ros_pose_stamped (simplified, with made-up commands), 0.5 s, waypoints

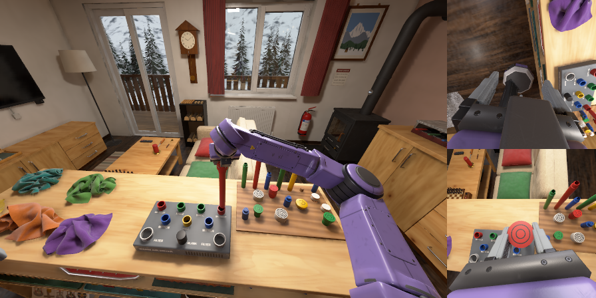R 580 -136 367, 60 -8 -80, -13 -99 0, 44. L 381 465 330, 0 0 -100, 72 -69 0, 94. Base. Camera 137 -22 711, 81 -22 -54, -26 -97 0
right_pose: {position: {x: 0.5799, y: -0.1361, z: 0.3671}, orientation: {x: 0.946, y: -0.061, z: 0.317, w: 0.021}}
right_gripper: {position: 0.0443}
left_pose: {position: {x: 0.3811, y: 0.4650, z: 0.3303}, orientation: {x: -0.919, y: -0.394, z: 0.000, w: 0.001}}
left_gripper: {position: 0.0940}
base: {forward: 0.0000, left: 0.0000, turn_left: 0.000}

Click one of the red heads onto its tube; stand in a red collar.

right_pose: {position: {x: 0.5789, y: -0.1300, z: 0.3658}, orientation: {x: 0.946, y: -0.059, z: 0.318, w: 0.019}}
right_gripper: {position: 0.0344}
left_pose: {position: {x: 0.3807, y: 0.4645, z: 0.3306}, orientation: {x: -0.919, y: -0.394, z: 0.000, w: 0.001}}
